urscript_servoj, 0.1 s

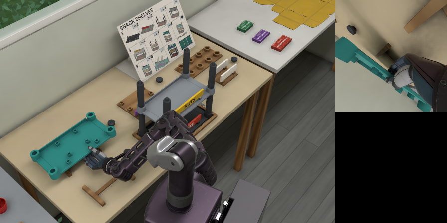R joints 64 50 -111 96 -22 -64 -57, 581 -279 82, 93 -20 31, 31 -7 -95, 8, tips 12 32 103, 17 52 105, 4 54 105, -11 53 102, -23 54 92. Torso joints 687. Base. Camera -196 545 1405, 32 -62 -71, -88 -47 1
servoj([1.1085, 0.8648, -1.9371, 1.6718, -0.3846, -1.1175, -1.0010])
rq_move(228)
set_thumb([0.012, 0.032, 0.103])
set_index([0.017, 0.052, 0.105])
set_middle([0.004, 0.054, 0.105])
set_ring([-0.011, 0.053, 0.102])
set_little([-0.023, 0.054, 0.092])
set_torso([0.687])
set_base([0.000, 0.000, 0.0000])

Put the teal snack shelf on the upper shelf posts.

servoj([1.0654, 0.8652, -1.9277, 1.6871, -0.5372, -1.2249, -0.9440])
rq_move(255)
set_thumb([0.016, 0.052, 0.093])
set_index([0.017, 0.038, 0.100])
set_middle([0.004, 0.046, 0.103])
set_ring([-0.011, 0.051, 0.101])
